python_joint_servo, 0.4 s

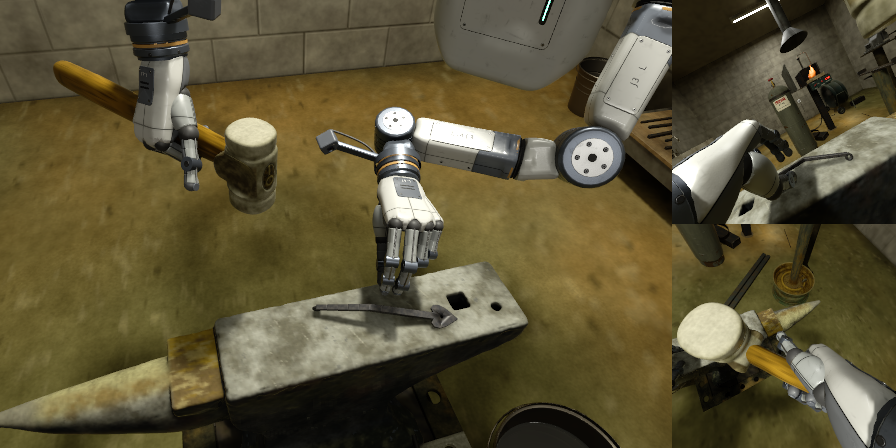R joints 56 53 -43 84 76 -89 37, 478 -250 147, -39 36 -85, 89 -9 -45, 0, tips 64 97 78, 21 32 76, 5 29 63, -12 29 57, -27 33 62. L joints 34 1 -82 83 -40 -108 107, 460 -2 45, 59 22 -78, -61 -52 -60, 21, tips 15 -29 124, 24 -65 126, 7 -64 125, -10 -40 66, -22 -39 59. Torso joints 484. Camera 850 93 539, -64 -29 -71, -47 88 6
right.servo_j([0.981, 0.924, -0.751, 1.468, 1.326, -1.545, 0.641])
right.gripper.move(0.000)
right.move_thumb(0.064, 0.097, 0.078)
right.move_index(0.021, 0.032, 0.076)
right.move_middle(0.005, 0.029, 0.063)
right.move_ring(-0.012, 0.029, 0.057)
right.move_little(-0.027, 0.033, 0.062)
left.servo_j([0.592, 0.009, -1.428, 1.451, -0.702, -1.886, 1.868])
left.gripper.move(0.021)
left.move_thumb(0.015, -0.029, 0.124)
left.move_index(0.024, -0.065, 0.126)
left.move_middle(0.007, -0.064, 0.125)
left.move_ring(-0.010, -0.040, 0.066)
left.move_little(-0.022, -0.039, 0.059)
torso.move(0.484)

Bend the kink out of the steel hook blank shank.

right.servo_j([0.969, 0.938, -0.732, 1.474, 1.350, -1.527, 0.632])
right.move_thumb(0.064, 0.096, 0.079)
right.move_index(0.022, 0.031, 0.066)
right.move_middle(0.006, 0.033, 0.057)
right.move_ring(-0.012, 0.032, 0.051)
right.move_little(-0.027, 0.034, 0.059)
left.servo_j([0.577, 0.137, -1.224, 1.709, -0.473, -1.808, 1.685])
left.move_middle(0.006, -0.064, 0.125)
left.move_ring(-0.010, -0.040, 0.065)
